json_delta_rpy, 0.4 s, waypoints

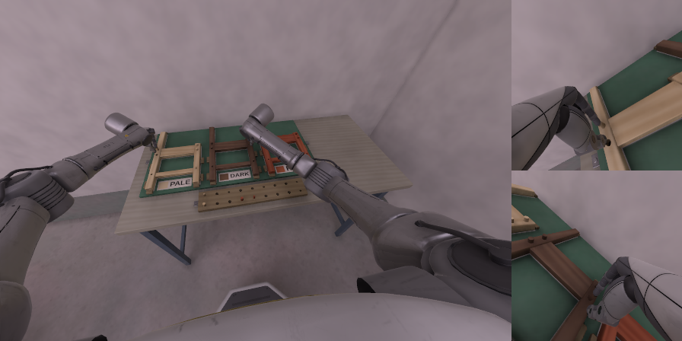R 812 -104 62, 0 0 -100, 98 17 0, 10, tips 16 32 134, 17 70 136, 7 47 80, -11 44 72. L 845 373 60, 0 1 -100, -100 -9 0, 10, tips 15 -32 134, 17 -69 136, 7 -47 80, -11 -43 71. Base. Camera 133 -12 639, 63 -11 -77, -17 -98 0

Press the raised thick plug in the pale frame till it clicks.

{"right": {"position": {"x": -1.6, "y": -3.1, "z": -15.7}, "rotation": {"roll": -0.2, "pitch": 0.3, "yaw": 0.0}, "grip": 0.09, "thumb": {"thumb_x": -0.3, "thumb_y": -0.4, "thumb_z": 0.0}, "index": {"index_x": -0.6, "index_y": -0.8, "index_z": -0.5}, "middle": {"middle_x": -0.1, "middle_y": 0.0, "middle_z": 0.1}, "ring": {"ring_x": 0.0, "ring_y": 0.0, "ring_z": 0.1}}, "left": {"position": {"x": -1.4, "y": 1.5, "z": -12.7}, "thumb": {"thumb_x": -0.4, "thumb_y": 0.8, "thumb_z": 0.0}, "index": {"index_x": -0.1, "index_y": 0.1, "index_z": 0.0}, "middle": {"middle_x": -0.2, "middle_y": -0.2, "middle_z": -0.2}, "ring": {"ring_x": 0.0, "ring_y": 0.0, "ring_z": 0.1}}, "base": {"forward": -0.1, "left": 0.0, "turn_left": 0.0}}
